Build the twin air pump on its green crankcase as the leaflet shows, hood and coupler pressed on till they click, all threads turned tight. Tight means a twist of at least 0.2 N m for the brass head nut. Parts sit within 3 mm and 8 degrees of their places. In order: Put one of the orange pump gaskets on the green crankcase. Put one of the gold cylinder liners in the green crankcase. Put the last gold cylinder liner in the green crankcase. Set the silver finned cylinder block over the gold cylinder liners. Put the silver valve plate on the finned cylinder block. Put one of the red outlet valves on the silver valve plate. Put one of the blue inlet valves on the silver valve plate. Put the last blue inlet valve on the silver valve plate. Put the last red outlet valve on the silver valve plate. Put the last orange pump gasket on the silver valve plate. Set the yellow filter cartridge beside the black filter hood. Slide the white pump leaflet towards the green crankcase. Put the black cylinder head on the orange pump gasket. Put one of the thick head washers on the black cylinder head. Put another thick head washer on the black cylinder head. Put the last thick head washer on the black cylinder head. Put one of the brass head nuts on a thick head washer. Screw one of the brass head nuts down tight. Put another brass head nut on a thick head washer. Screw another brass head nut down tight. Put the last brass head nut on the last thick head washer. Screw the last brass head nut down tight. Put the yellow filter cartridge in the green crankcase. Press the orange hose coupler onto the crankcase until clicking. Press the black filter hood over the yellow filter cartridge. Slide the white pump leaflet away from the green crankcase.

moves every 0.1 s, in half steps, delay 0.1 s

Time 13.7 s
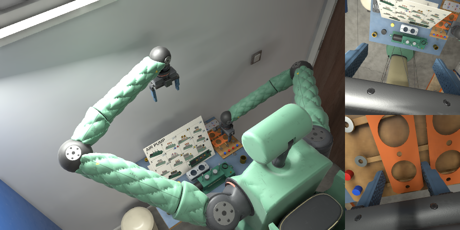C550 R556906532500600500446500584061e655771538 L474735479500600500585500553110e401700378

R499496497500500500497
hold
R501496498500500500497
hold
R499496497500500500497
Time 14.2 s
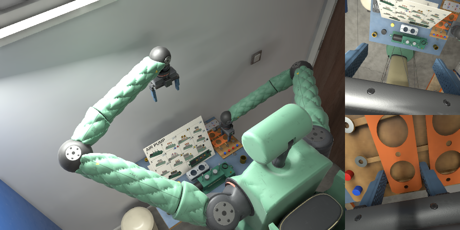C550 R556905532500600500446500584056e655771538 L474735479500600500584500553110e401700378

hold
R499498497500500500497
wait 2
R501482498
R502468494
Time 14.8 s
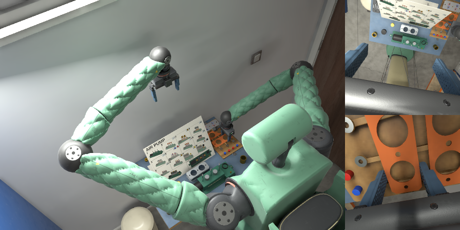C550 R556905532500600500446500584055e655771538 L474735479500600500585500553110e401700378

R505460482
R512462460e507486500
R521468437e511492498
R525474416e526514491
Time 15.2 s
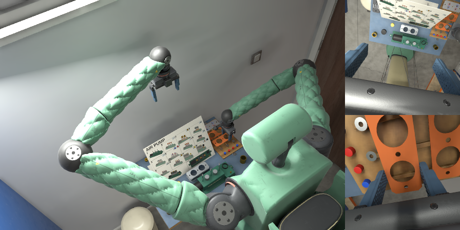C550 R557899528500600500446500584055e658768538 L474735479500600500585500553110e401700378

R518470401e528530487
R504466397
R471458411
R440454424
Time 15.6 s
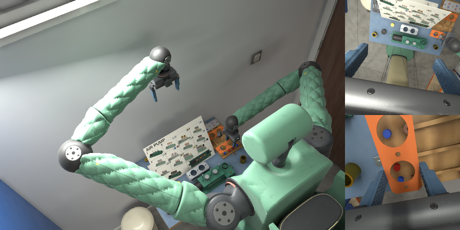C550 R560893509500600500446500584055e664771536 L474735479500600500584500554110e401700378

R417454441e408498525
R407454452
R404452457
R408454457
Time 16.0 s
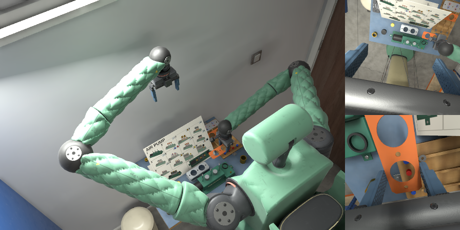C550 R545884497500600500446500584055e648771540 L473735480500600500584500553110e401700378

R408454458e396496512
R408454458e391490508
R413456461e403492505
R416460463499498502500e406492500
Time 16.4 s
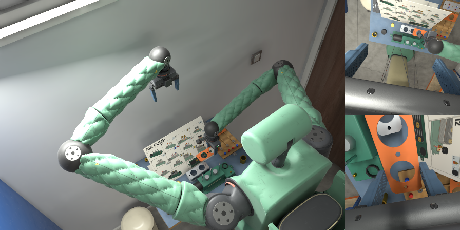C550 R526875488500600500446500584055e628770542 L474735479500600500585500553110e401700378

R434468470e427498497
R448472477e442496497
R473482487e466502497
hold
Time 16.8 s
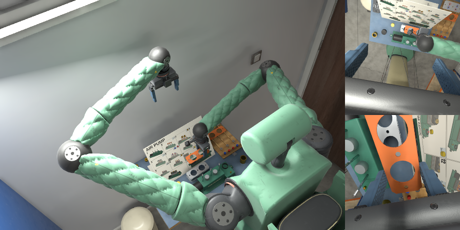C550 R510868482500600499446501584055e612768542 L473735479500600500585500553110e401700378

hold
hold
hold
hold
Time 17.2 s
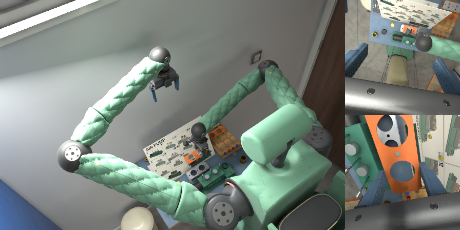C550 R509867481500600499446500584055e611768542 L473735479500600500585500553110e401700378

R503500499
hold
hold
hold
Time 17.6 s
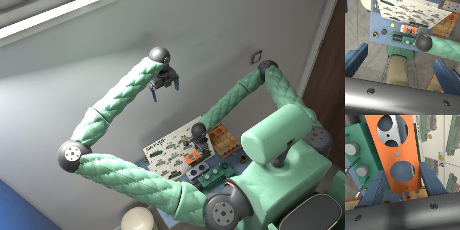C550 R509867481500600499446500584055e611768542 L473735479500600500584500553110e401700378

R519498482
R537496462
R555496443
R562496433e513510499
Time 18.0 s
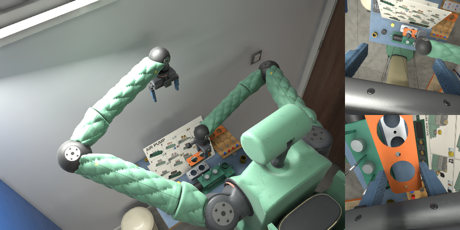C550 R514867476500600499446500584055e613769542 L473735479500600500585500553110e401700378

R567496429
R563496431
R551508445
R533516465500498500500 L503498499
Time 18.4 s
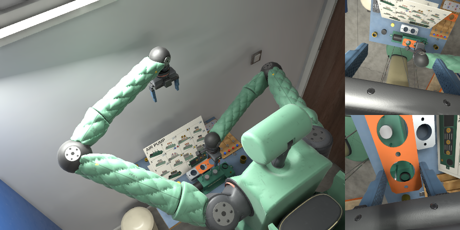C550 R527867462499600500446500584055e616772542 L473735479500600500584500553110e401700378

R518516481
R507512493
hold
hold
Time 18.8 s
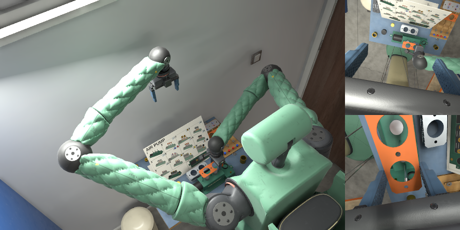C550 R530870459500600499445500584055e617776541 L473735479500600500585500553110e401700378

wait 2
R504504498
R503510499
R503512499e496500499
R501510498e496502499
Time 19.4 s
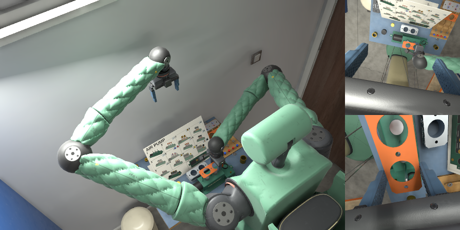C550 R530872459500600499445500584055e616777541 L473735479500600500585500553110e401700378

Re498504499
hold
hold
hold
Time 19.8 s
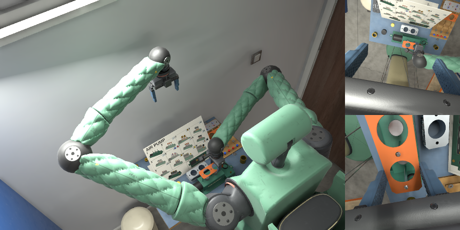C550 R530873459500600500445500584055e616777541 L473735479500600500585500553110e401700378

R503520499
R503542499
R503558499
R503558499e491530492
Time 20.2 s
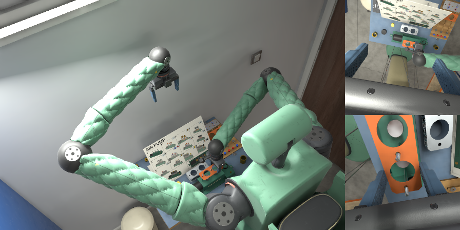C550 R530879459500600499445500584055e616780540 L473735479500600500584500553110e401700378

R504558498
R502552497
R501536498
R503522499500500500510
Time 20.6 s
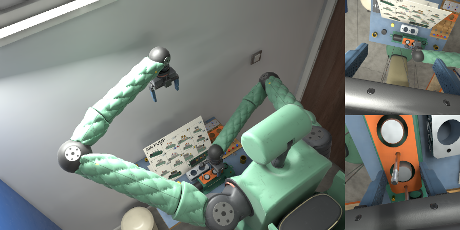C550 R530891459500600499445500584055e615787538 L473735479500600500585500553110e401700378

R503510499
hold
hold
hold
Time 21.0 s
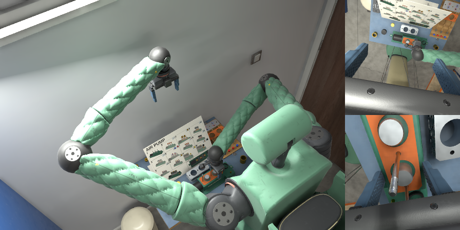C550 R530893459500600499445500584065e615789538 L473735479500600500585500553110e401700378

hold
R501486498
R504474501500502500497
R516470506500504500500
R532476514500508500500
R553484526500516500497e568480507
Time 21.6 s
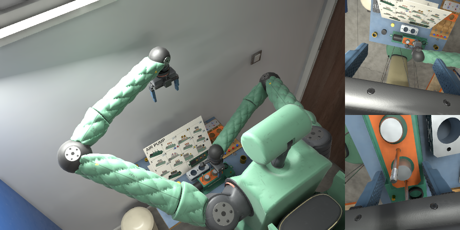C550 R532889460500600499447500585062e619786539 L473735479500600500585500553110e401700378

R571490538500522500500e587478503
R582496546500526500497
R589496547500528500500
R591496547501530498496e623480489
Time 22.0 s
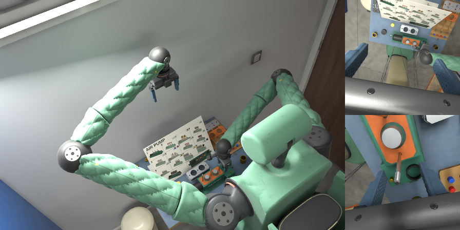C550 R544887467500600499459500591056e635783539 L473735479500600500585500553110e401700378

R588496545501528498500e612476484
R586496548501528498500e614474478
R587496546500528500500e617474470
R580498542500526500500e603476468
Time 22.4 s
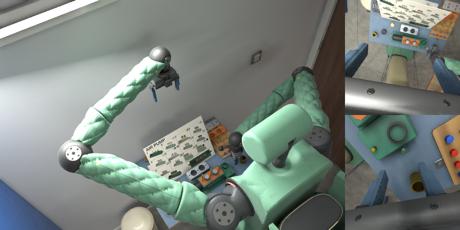C550 R565887479500600500481500598052e667778533 L474735479500600500584500553110e401700378

R571502538501522498500e586484469
R550516526503516499500e552492480
R525530512502508501500e516506491
R509530504500504500500
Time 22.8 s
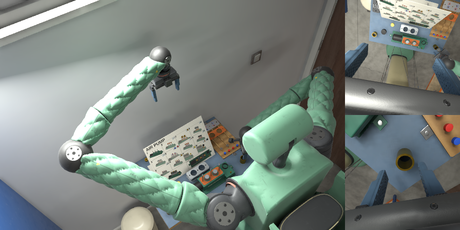C550 R577888486500600500495500600052e680776529 L474735479500600500584500554110e401700378

R501520498
R498508499
R499502497
hold
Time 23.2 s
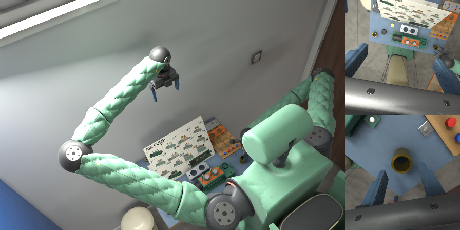C550 R579893487500600500497500600052e681778528 L473735480500600500584500553110e401700378

hold
hold
hold
R497496498
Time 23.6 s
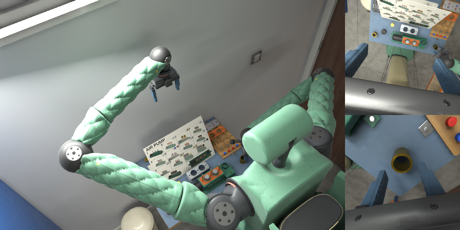C550 R579894486500600500497500600052e681778528 L474735479500600500585500553110e401700378

R495496497
hold
hold
hold
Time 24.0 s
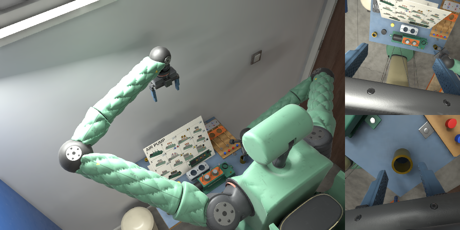C550 R578893486500600500497500600052e680778528 L474735479500600500584500553110e401700378

R498518496
R496538495
R498546496
R499540497
